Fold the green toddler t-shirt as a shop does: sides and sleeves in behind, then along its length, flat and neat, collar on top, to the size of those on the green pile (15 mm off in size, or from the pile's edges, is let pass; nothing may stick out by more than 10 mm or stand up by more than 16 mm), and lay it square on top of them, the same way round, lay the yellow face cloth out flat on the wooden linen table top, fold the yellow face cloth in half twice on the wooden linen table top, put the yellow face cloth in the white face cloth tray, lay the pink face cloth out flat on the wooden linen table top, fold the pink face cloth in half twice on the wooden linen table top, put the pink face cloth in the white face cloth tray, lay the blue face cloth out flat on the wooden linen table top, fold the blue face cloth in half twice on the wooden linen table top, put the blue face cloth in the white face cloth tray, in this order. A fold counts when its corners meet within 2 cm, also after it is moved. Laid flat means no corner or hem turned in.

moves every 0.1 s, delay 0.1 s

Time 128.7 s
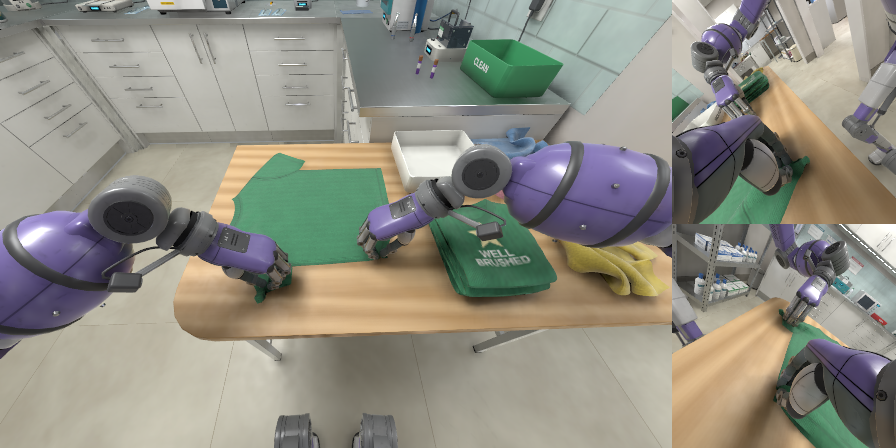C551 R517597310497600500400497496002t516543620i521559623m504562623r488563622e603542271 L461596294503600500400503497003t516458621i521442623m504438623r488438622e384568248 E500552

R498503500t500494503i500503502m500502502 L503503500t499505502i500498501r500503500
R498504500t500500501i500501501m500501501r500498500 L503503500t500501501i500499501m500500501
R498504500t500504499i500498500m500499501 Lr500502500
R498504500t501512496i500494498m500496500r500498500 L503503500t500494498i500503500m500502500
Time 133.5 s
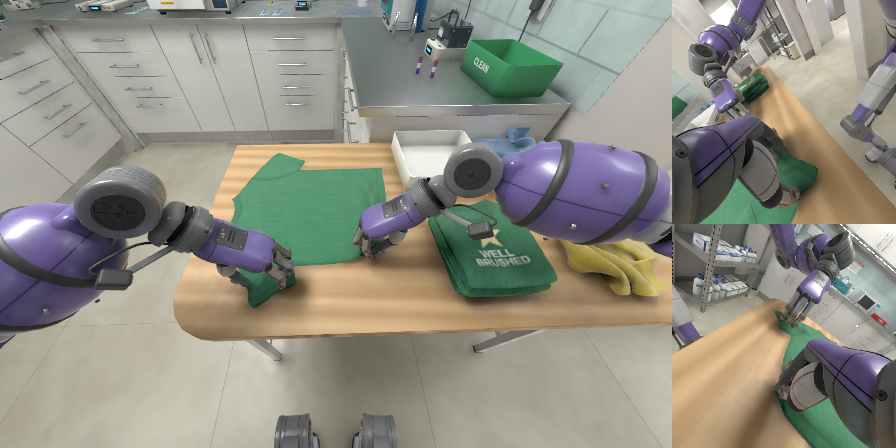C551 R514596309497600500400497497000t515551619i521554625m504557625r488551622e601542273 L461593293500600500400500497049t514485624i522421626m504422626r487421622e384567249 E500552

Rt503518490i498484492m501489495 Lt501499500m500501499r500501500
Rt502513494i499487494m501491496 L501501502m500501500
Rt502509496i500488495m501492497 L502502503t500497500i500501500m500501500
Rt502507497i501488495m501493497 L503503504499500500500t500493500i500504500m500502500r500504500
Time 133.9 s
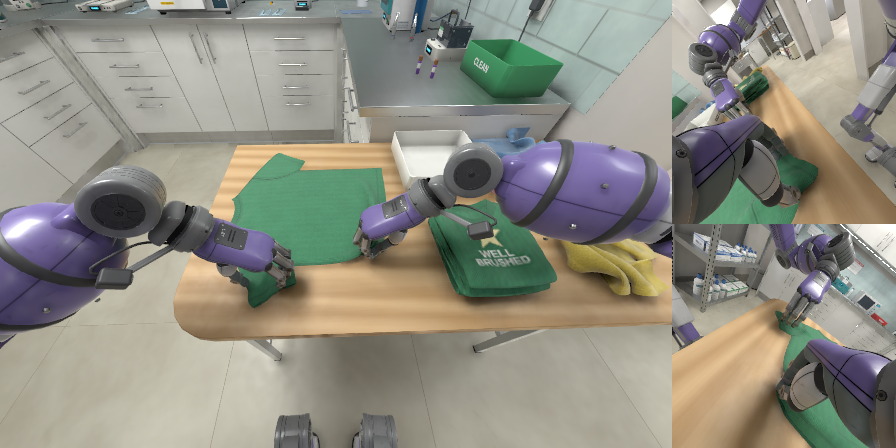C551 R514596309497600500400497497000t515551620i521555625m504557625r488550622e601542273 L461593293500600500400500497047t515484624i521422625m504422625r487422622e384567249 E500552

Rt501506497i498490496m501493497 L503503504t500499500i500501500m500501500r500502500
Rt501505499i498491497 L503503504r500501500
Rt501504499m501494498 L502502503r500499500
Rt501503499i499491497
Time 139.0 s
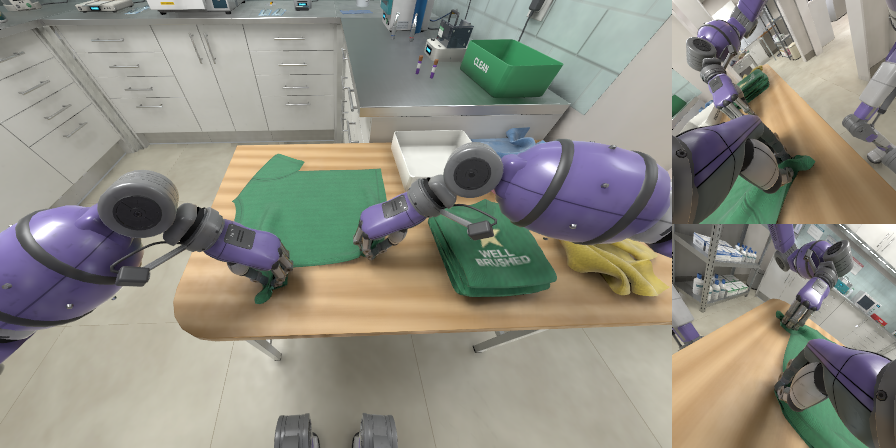C551 R514596309497600500400497497000t516550620i522555626m504557626r488550622e601542273 L463596295501600500400501497004t516459622i521441624m504440624r488443622e386569250 E500552

hold
R500501501 L499502500t500494498
R501499501 L499499500t500493498i500505499r500501500
R501496501 L499496501
R502493502499500499500 L499492501500499501500m500503499
R502491503 L499489502499499501500t500493497i499506498r500501500
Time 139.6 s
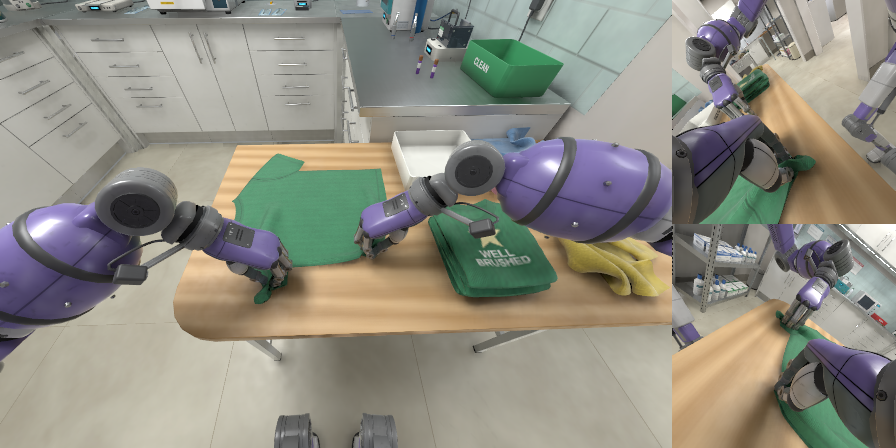C551 R515594310498600499400498496000t516550620i522555626m504557626r488550622e601542273 L462594295500600500400500496003t516459622i521441625m504440625r488444622e386568251 E500552

R502491504497500499500 L499488503498500501500t500492497m500504499
R502492504496500499500 L499487505496501500500m500503499
R502493504495500499500 L499487506495500500500i500507498
R502493504496500499500 L499487507495500500500r500501500
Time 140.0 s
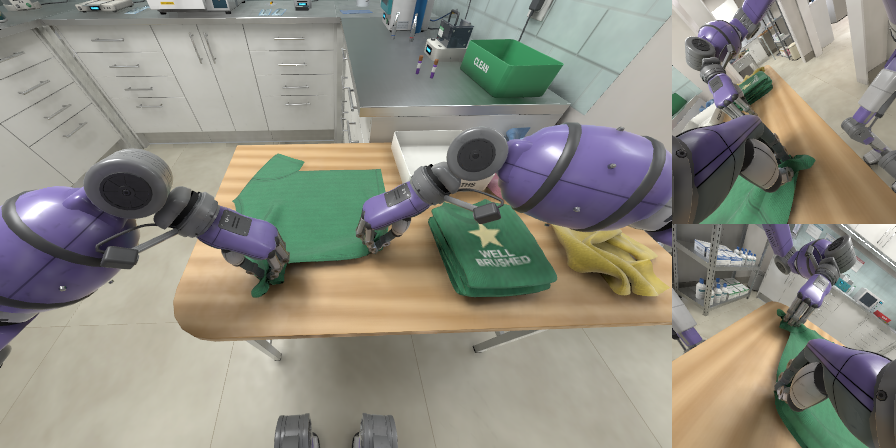C551 R515591311499600496400499497000t516550620i522555626m504557626r488550622e600541274 L462590296500600496400500497003t516459622i520441625m504441625r488444622e387567254 E500552

R502493505496500499500 L499488508496500500500
R502494505496500499500 L499488509496500500500
R502496505496500500500 L500490509496500500500
R502497504496500500500 L500490509496500500500m500503499
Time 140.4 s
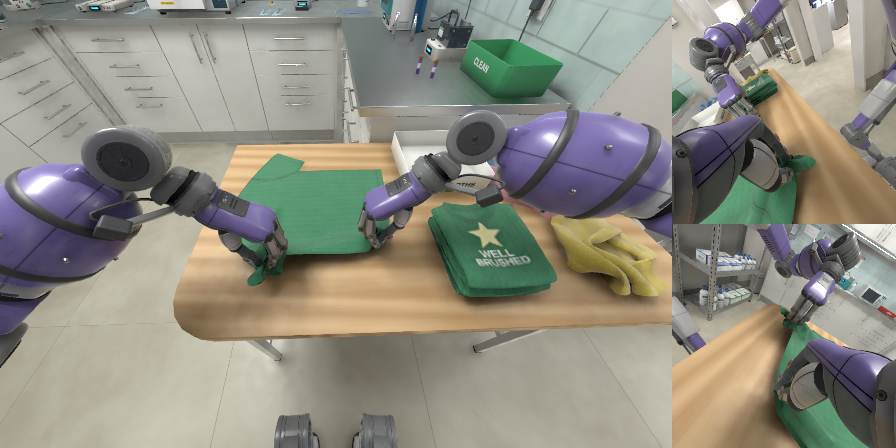C551 R516589312500599490400500496000t516550620i522555626m504557626r488550622e599540276 L461585299500599490400500496003t516459622i521441625m504441625r488445622e389566259 E500552

R502498503497500499500 L500492508497500500500
R501499503498500499500 L499494506498500500500
hold
hold
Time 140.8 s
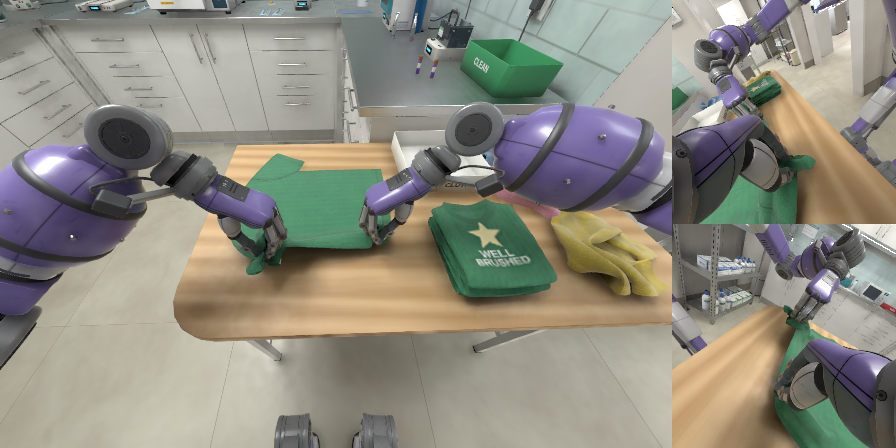C551 R517588314501599486400500497000t516550620i522555626m504557626r488550622e598540278 L461582302500599486400499496003t516459623i521441625m504441625r488445622e391565263 E500552

hold
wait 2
R501499502499500500500 L500497504498500500500
R502497504497500500500 L500494507497500500500
R502496506496500500500 L500491511496500500500
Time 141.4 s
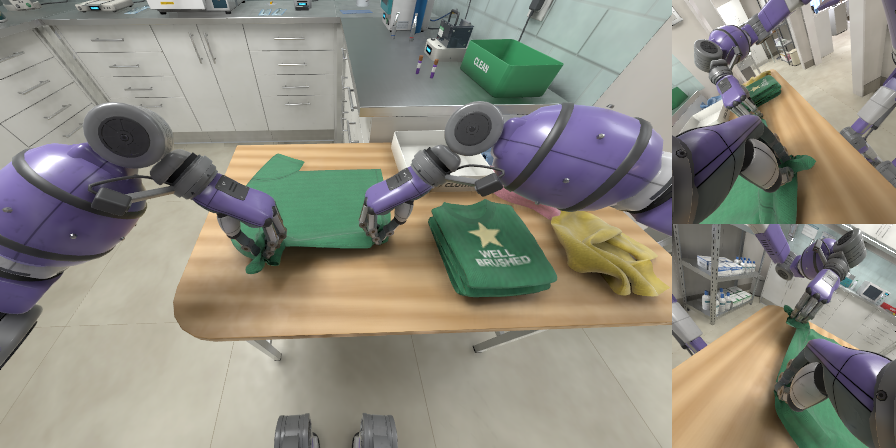C551 R517588314501599485400500496000t516550620i522555626m504557626r488550622e597540279 L461581303500599484400499496003t516459623i521441625m504441625r488445622e392565266 E500552

R502496507495500500500 L499490512495500500500
R502496508495500500500 L499490514495500499500
R503497509494500499500 L499490515495500499500
R503497510494501499500 L498492518494500500500
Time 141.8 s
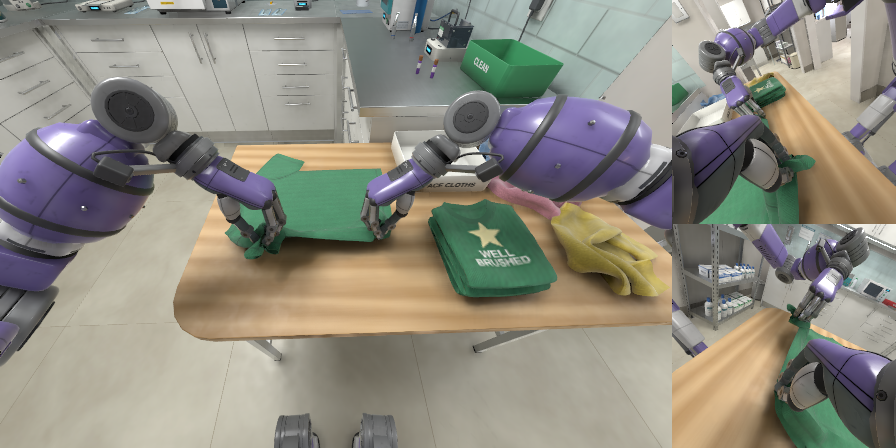C551 R518586316500598479400500496000t516550620i522555626m504557626r488551622e595540280 L461578307501598479400500497003t516459623i521441625m504441625r488445622e395563270 E500552

R503498510494501500500 L498494519493500500500
R503499510493500500500 L498497520493500500500
R502500510493500500500 L498499521493500500500e510490516
R502501512493500499500 L497501523493500500500e509485517
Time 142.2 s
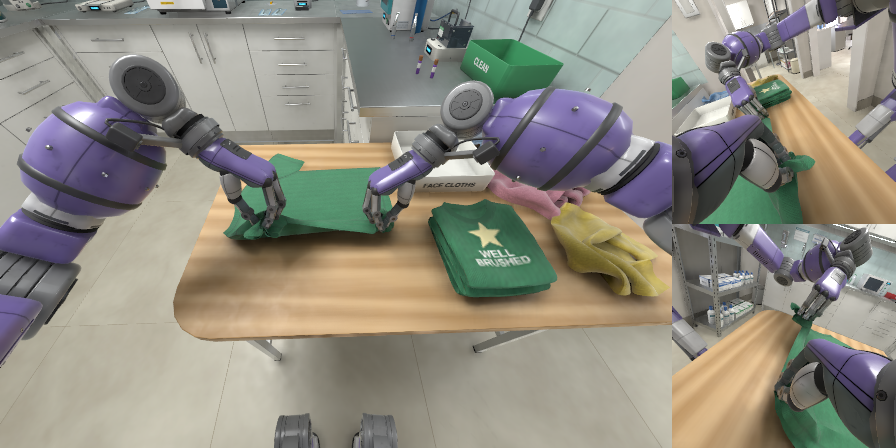C551 R519585320501595470400500497000t516550620i522555626m504557626r488551622e591540283 L460575314501595470400500497003t516459623i521441625m504441625r488445622e399561276 E500552

R502502512493500499500 L496502524493500500500e511486517
R502502511492500499500 L497503525493500500500e514486517
R502503511492500500500t501503499 L497505525493500500500e515485518
R502503511493500500500 L497505523494500500500e515486516
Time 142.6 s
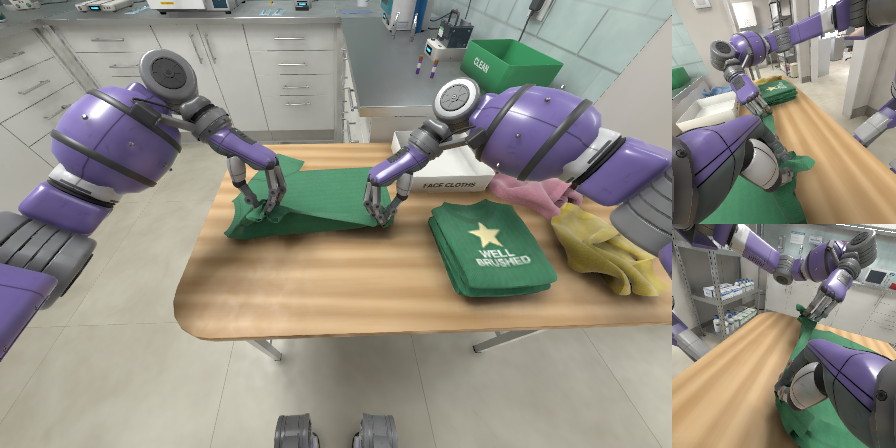C551 R520586324501592460400500497000t516549620i522555626m504558626r488551622e585540288 L459575324501591459400500497003t516459622i521441625m504441625r488445622e404556284 E500552

R501504510494500499500 L497506521494500500500e518489516
R501504509494500499500 L497507519494500500500e517488514
R502505509495500499500 L497509517495500500500e517488513
R502505508496500500500 L497511515496499500500e517490513
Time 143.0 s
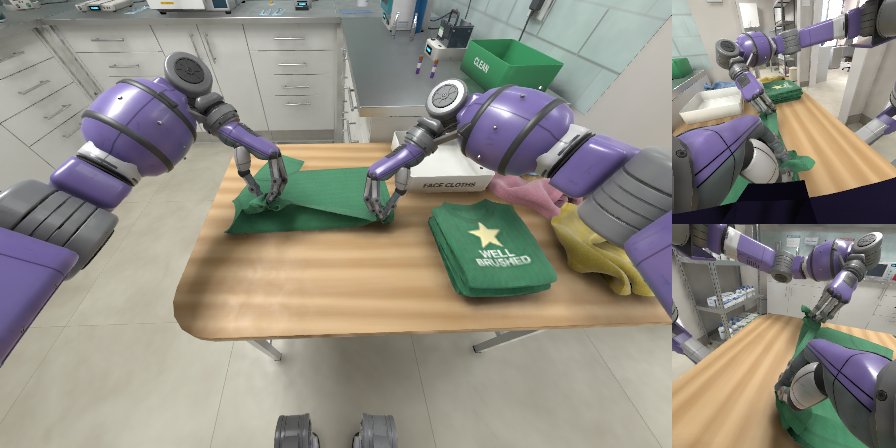C551 R520587328502587451400500497000t515549621i522555626m504558626r488551622e579541292 L458578332502587451400500497003t516459622i521441625m504441625r488445622e411550290 E500552

R501505507496500500500 L498512514496500501500e521492510
R501506506496500500500 L498513512496500501500e522493510
R501505506496500499500 L499513511497500500500e523492511
R501504505497500499500 L499512509498500500500
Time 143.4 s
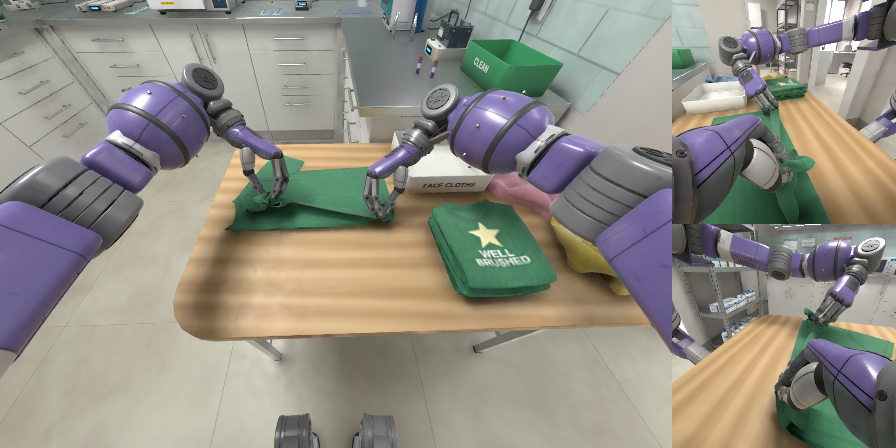C551 R521589331501584446400500497000t515549621i522555625m504558626r488551622e573542294 L457582338502584445400500497003t516459622i521441625m504441625r488445622e420547295 E500552

R501504504498500500500 L499509507498500501500
R501503502499500500500 L499505504
hold
hold
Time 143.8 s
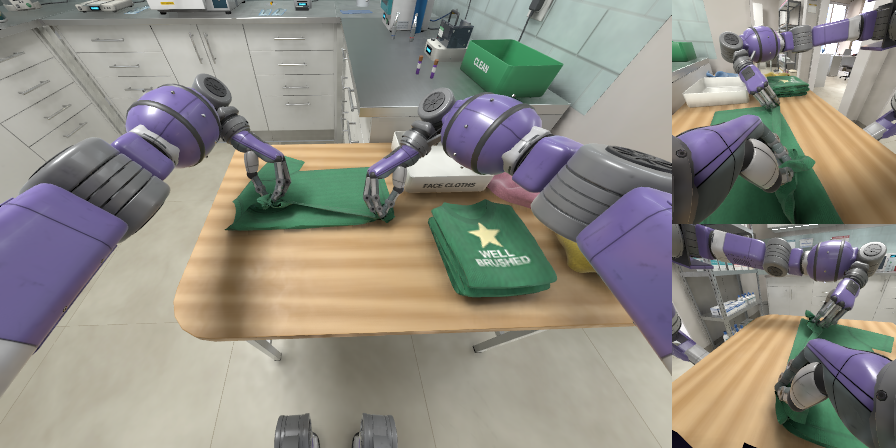C551 R521590332501582443400500497000t515549621i522555625m504558626r488551622e569543296 L457586340502582443400500496003t516459622i521441625m504441625r488445622e428544298 E500552

R500500500 L499500500500500500500
hold
hold
R500500500499502499500 L500500500499497501500
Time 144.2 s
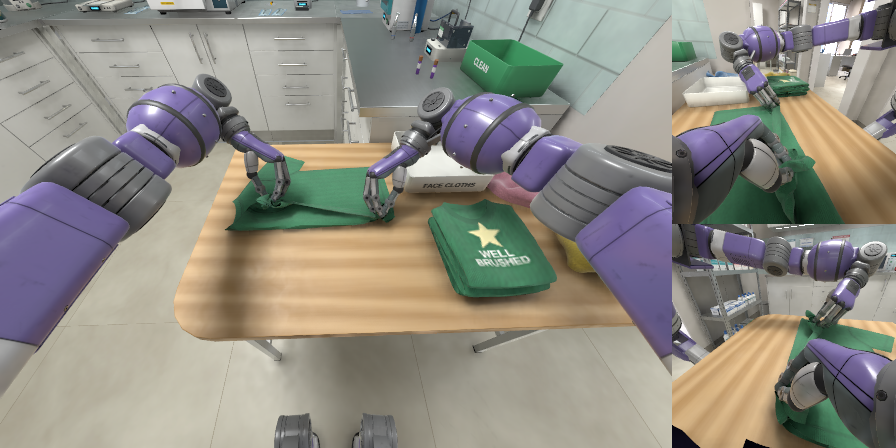C551 R521590332502582443400500497000t515549621i522555625m504558626r488551622e569543296 L457586340502582443400500497003t516459622i521441625m504441625r488445622e428544298 E500552

R500500500498505498500 L500500500498495502500
R501500500497507497500 L499500499497493502500
R501500500497508497500 L500499499497492502500
R501500500497509497500 L500500499497491502500
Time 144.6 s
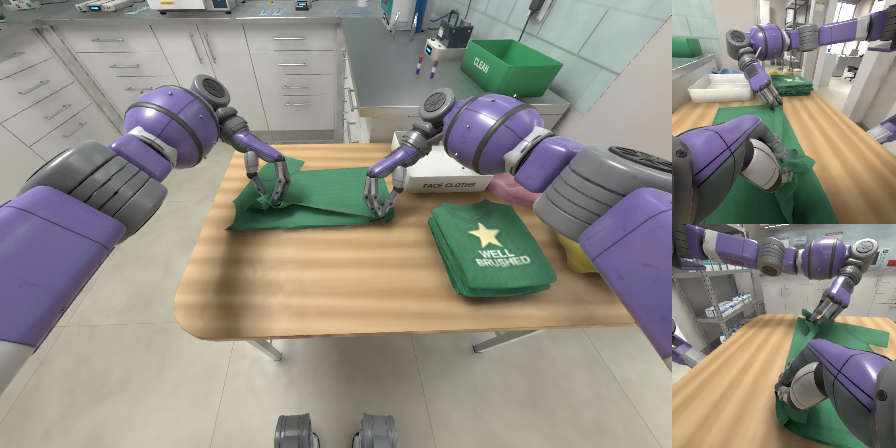C551 R521590332500581441400502503000t515549621i522555625m504558626r488551622e570543295 L457586340504581441400498491003t516459622i521441625m504441625r488445622e426545297 E500552

R501499500496510497500 L500500499497490503500
R501499500496511497500 L499500500496489503500
R501499500496511497500e511497496 L499500499496489503500
R501499501496512496500 L500500499496488504500
